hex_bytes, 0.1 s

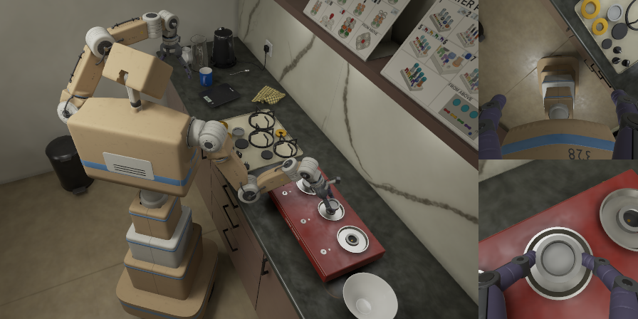R 426 1204 927, 56 82 -7, -13 1 -99, 48, tips 0 -32 146, 0 32 146. L -258 878 1370, 0 100 0, 97 0 -23, 126, tips 0 75 146, 0 -74 147. Base. Camera 1333, 2 72 70, 100 -3 0

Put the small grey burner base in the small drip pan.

7EC80281A800800800BB8800800800800800800800800800800800800000800800800800800800800800800
